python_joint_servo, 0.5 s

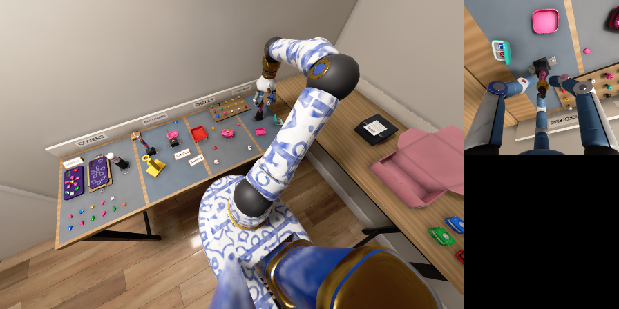R joints 79 42 55 88 -35 69 -49, 425 -350 962, 1 0 -100, 87 50 1, 28, tips 0 -22 146, 19 11 146, -19 11 146. Torso joints 504. Base. Camera -4 115 1511, 41 -27 -87, -55 -84 0
arm.servo_j([1.386, 0.729, 0.954, 1.533, -0.616, 1.197, -0.849])
arm.gripper.move(0.028)
arm.move_thumb(0.000, -0.022, 0.146)
arm.move_index(0.019, 0.011, 0.146)
arm.move_middle(-0.019, 0.011, 0.146)
torso.move(0.504)
base.move(0.000, 0.000, 0.000)

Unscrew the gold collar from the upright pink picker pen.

arm.servo_j([1.244, 0.638, 0.708, 1.528, -0.439, 1.137, 0.203])
arm.move_thumb(0.000, -0.021, 0.146)
arm.move_middle(-0.018, 0.010, 0.147)
